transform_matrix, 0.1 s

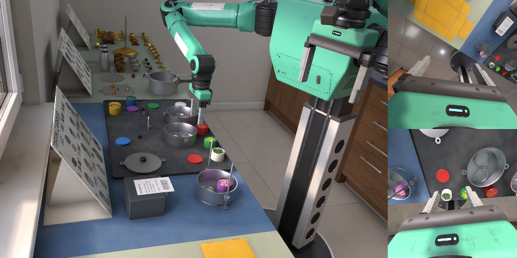R 383 -241 933, 0 1 -100, -28 -96 -1, 67. L 532 331 1287, 0 -1 -100, 0 -100 1, 110. Base. Camera 1168 691 1504, -57 -68 -46, -80 60 10
right matrix: 0.961 -0.276 0.000 0.383 -0.276 -0.961 0.005 -0.241 -0.002 -0.005 -1.000 0.933; gripper: 0.067
left matrix: 1.000 0.000 0.000 0.532 0.000 -1.000 -0.006 0.331 0.000 0.006 -1.000 1.287; gripper: 0.110
base: 0.000 0.000 0.000

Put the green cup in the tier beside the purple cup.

right matrix: 0.961 -0.276 -0.001 0.335 -0.276 -0.961 0.001 -0.261 -0.001 0.000 -1.000 0.910
left matrix: 1.000 0.000 0.000 0.532 0.000 -1.000 -0.007 0.331 0.000 0.007 -1.000 1.287
